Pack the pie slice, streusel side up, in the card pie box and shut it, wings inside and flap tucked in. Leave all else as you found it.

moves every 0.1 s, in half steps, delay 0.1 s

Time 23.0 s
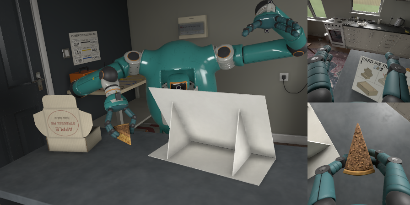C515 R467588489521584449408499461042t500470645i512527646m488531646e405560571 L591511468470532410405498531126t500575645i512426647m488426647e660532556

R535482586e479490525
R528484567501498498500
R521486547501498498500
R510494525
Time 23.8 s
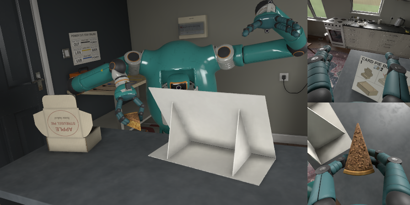C515 R473585505522584450409500459041t500470645i512526646m488531646e402558575 L590511468470532410405498531126t500575645i512426647m488426647e660532556

R502500501 B499498499
B497494498
B495489496
B493484494
B491480493
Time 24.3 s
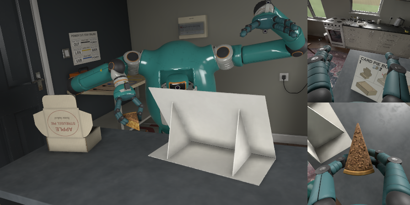C515 R470585507522584450408500460041t500470645i512526646m488531646e398558579 L587511469469532410405498532126t500575645i512426647m488426647e656532558

B489476492
B488473491
B486470489
B485467488
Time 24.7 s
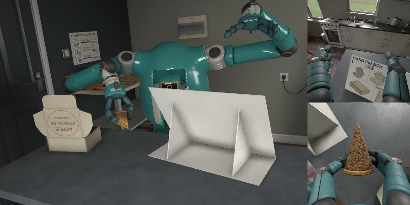C515 R458585516520584450407500462041t500470645i512526646m488531646e387558590 L573511475467532411406498534126t500575645i512426647m488426647e644532561

B484465488
B484463487
B483462487
B482462487
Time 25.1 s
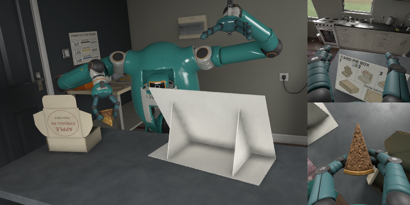C515 R440585528519584449406500466041t500470645i512526646m488531646e372558605 L554511483463532412407498538126t500575645i512426647m488426647e628532567

B482462487
B483463486
B484464487
B485466488
